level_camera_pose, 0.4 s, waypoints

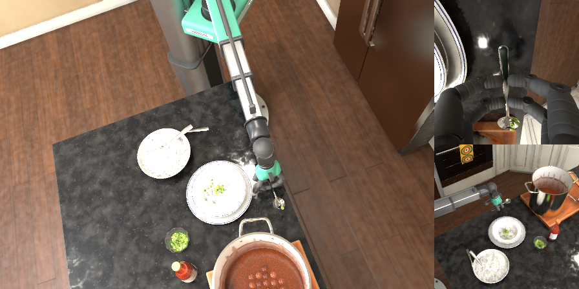R -14 1459 503, 6 98 -20, 96 0 29, 4, tips 18 -11 130, 18 9 130, -18 8 131, -18 -9 131. Camera 1526, -14 90 42, 99 15 0
R496865376506598480596500529004t500500500i500500500m500500500r500500500

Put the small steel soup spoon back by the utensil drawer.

R496877376506598480596500529000t500504497i500496498m500496498r500504498
